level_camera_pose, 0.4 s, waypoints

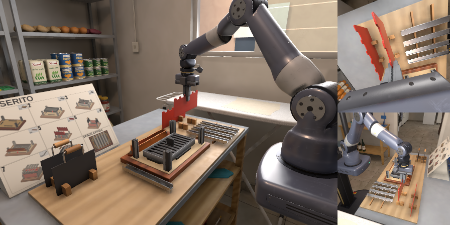R 86 258 998, -1 100 2, 81 2 -58, 3. Base. Camera 427, 0 31 95, 100 1 0
R522564500499600502581502442003 B500500500

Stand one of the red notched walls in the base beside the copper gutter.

R501557465501600503581501442000
